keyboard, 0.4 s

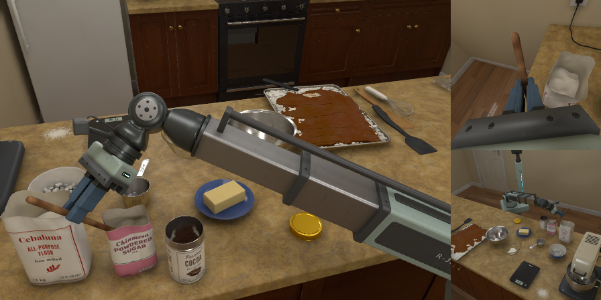R -261 459 473, -58 60 -55, -69 0 72, 11. Camera 682, 1 57 82, 100 -1 0

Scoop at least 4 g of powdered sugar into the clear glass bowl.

> a30 f5 s25 i10 l11 x11
